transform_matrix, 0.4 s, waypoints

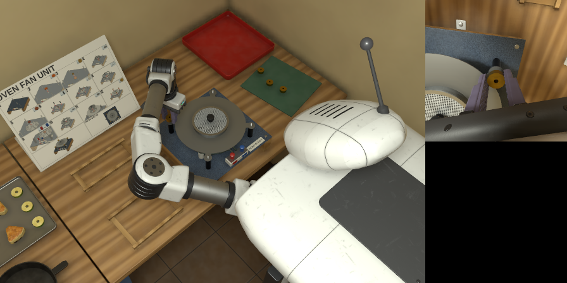R 736 4 146, 0 0 -100, 94 35 0, 26. Base. Camera -26 486 1311, 42 -37 -83, -66 -75 0
matrix: -0.351 0.936 -0.004 0.736 0.936 0.351 -0.002 0.004 0.000 -0.004 -1.000 0.146; gripper: 0.026
base: 0.000 0.000 0.000

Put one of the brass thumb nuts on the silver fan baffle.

matrix: -0.347 0.938 0.000 0.736 0.938 0.347 -0.003 0.004 -0.003 -0.001 -1.000 0.142; gripper: 0.000
